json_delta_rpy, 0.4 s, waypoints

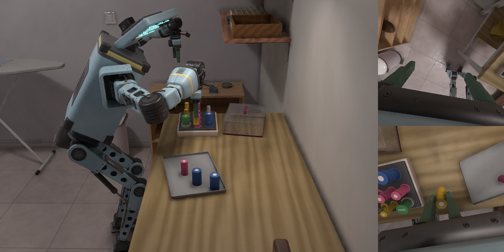R 387 -360 168, 0 -1 -100, -23 -97 0, 22. L 436 345 244, 1 0 -100, 0 -100 0, 110. Base. Camera 37 -1865 828, 19 89 -42, 98 -22 -3

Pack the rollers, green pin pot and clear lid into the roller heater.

{"right": {"position": {"x": 7.4, "y": 156.0, "z": -0.2}, "rotation": {"roll": 0.4, "pitch": 0.1, "yaw": 0.0}, "grip": 0.00}, "left": {"position": {"x": 0.1, "y": 0.1, "z": 0.5}}, "base": {"forward": -0.2, "left": -0.2, "turn_left": 0.0}}
